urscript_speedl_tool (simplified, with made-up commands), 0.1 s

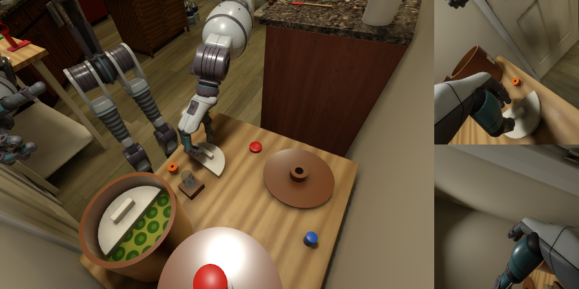R -402 254 318, 97 -21 13, 16 15 -98, 119, tips 21 -14 152, 30 130 154, 6 130 155. L -107 542 452, 16 99 -6, 68 -7 73, 35, tips 21 -30 153, 33 -86 155, 9 -86 154. Base. Camera 628, -9 77 63, 99 11 0

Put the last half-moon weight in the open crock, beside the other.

right: speedl(in_tool([0.000, 0.000, 0.000, 0.00, 0.00, 0.00]), a=5)
right: rq_move(0)
right: set_thumb([0.000, 0.000, 0.000])
right: set_index([0.000, 0.000, 0.000])
right: set_middle([0.000, 0.000, 0.000])
left: speedl(in_tool([0.011, -0.002, 0.071, 0.00, 0.00, 0.00]), a=5)
left: rq_move(180)
left: set_thumb([0.000, 0.000, 0.000])
left: set_index([0.000, 0.000, 0.000])
left: set_middle([0.000, 0.000, 0.000])
set_base([0.000, 0.000, 0.00])
